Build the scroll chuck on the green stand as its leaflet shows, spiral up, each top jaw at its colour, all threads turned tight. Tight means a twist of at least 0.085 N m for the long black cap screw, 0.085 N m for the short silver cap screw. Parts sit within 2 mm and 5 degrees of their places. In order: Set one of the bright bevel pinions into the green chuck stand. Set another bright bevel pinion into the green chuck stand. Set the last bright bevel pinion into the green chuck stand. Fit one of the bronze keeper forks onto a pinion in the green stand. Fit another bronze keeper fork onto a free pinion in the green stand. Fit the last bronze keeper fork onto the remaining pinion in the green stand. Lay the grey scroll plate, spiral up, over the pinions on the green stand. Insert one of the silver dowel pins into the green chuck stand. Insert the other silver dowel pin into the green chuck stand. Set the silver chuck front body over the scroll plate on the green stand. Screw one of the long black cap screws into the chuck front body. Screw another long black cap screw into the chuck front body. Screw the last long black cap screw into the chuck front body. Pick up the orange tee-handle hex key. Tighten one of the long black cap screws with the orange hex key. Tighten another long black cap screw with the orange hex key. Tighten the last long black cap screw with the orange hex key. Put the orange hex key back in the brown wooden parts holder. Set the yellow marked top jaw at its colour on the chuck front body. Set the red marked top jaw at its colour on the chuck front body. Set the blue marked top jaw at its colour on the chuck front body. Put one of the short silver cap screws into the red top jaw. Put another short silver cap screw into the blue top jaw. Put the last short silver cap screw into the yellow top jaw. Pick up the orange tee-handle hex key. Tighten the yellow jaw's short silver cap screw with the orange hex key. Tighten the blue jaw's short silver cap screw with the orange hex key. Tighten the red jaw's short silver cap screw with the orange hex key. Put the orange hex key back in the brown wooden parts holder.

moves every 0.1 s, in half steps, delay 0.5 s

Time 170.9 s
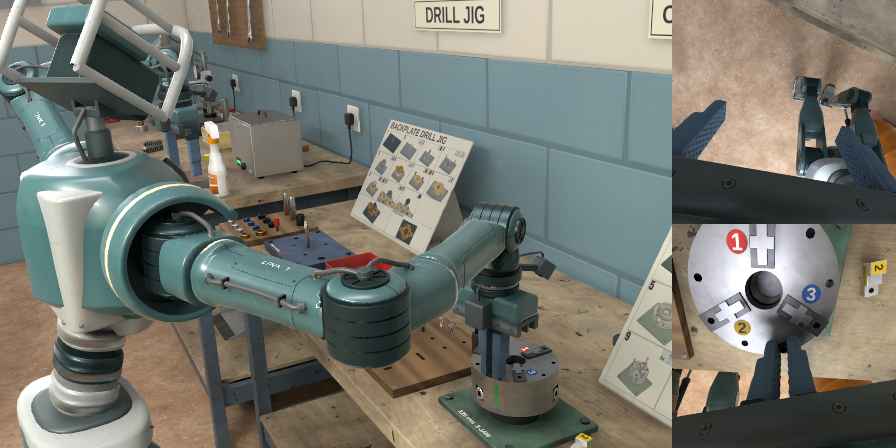C518 R542635476497600501550502413009e498579416 L415583613501600500554500416110e340536617

R502500499497626500500
R502500499496626501500
R500500497497626502500e500496497
R500500497498626501500
R500500497498626501500
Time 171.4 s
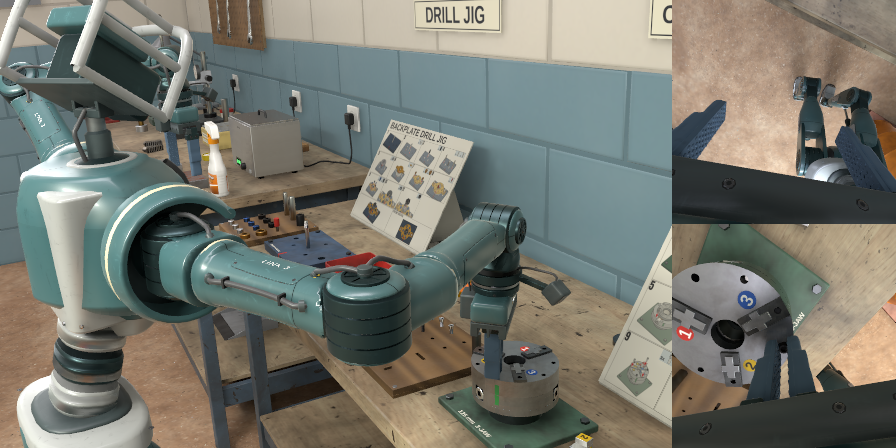C518 R542635476497600501444499417009e499579416 L415583613501600500554500416110e340537617

R500500497497626502500
R500500497497626502500
R500500497497626502500
R500500497497626502500e500494500 Le500502500
R500500497497626502500
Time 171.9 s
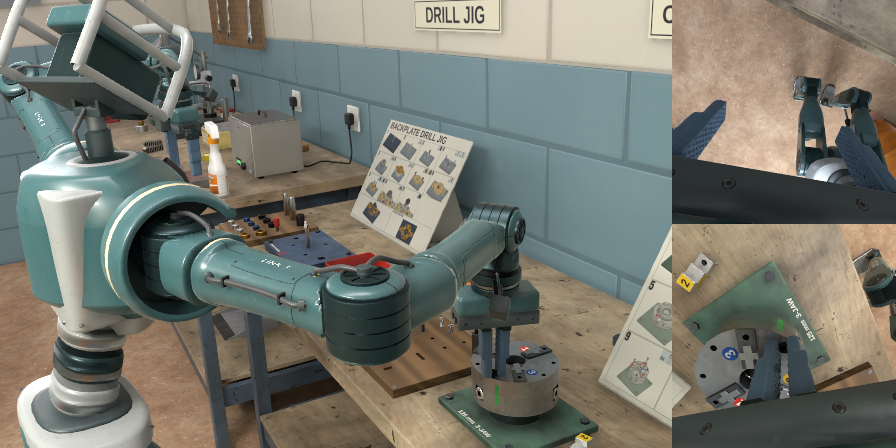C518 R543635476498600501401498514009e498579416 L415583613501600500554500416110e340536617

R500500497497626502500
R500500497497626502500
R500500497497624502500
R500500497497624502500
R500500497497626502500
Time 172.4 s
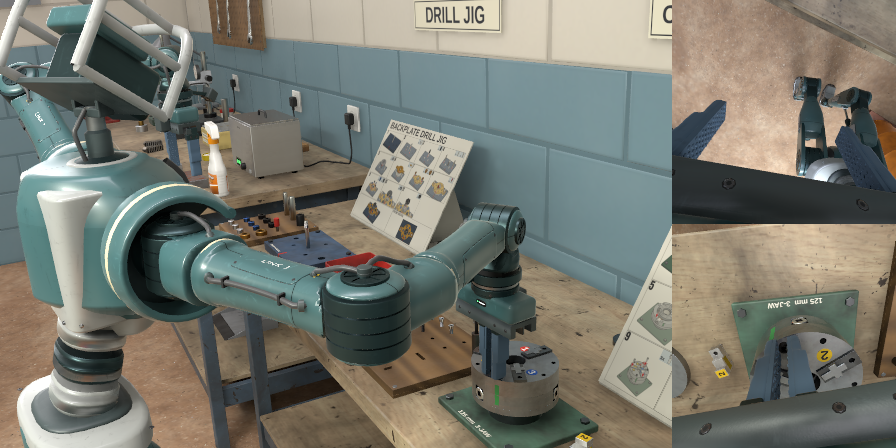C518 R543635476498600501470498595009e498579416 L415583613501600500554500416110e340537617

R500500500497628502500
R500500500497626502500e502496499
R502500499497624502500
R502500499497626502500
R502500499498600501500
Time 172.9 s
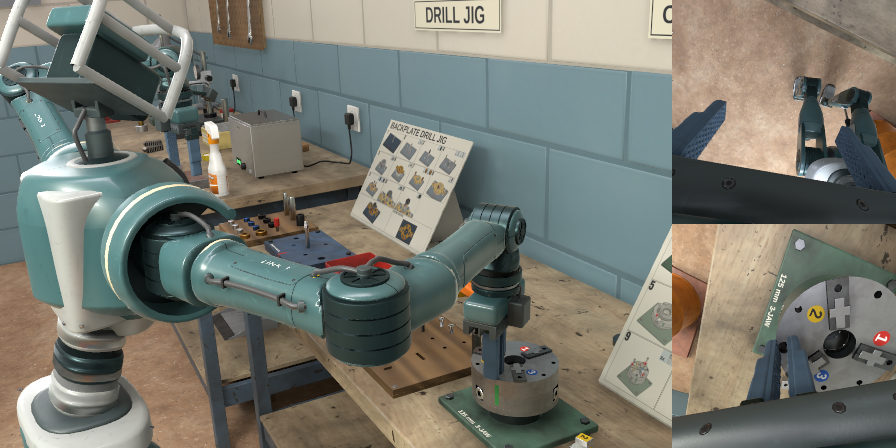C518 R543635476498600501573501569009e498580416 L415583613501600500554500416110e340537617

R502500499500552500500
hold
hold
R502500499500500500510
R502500499500500500506
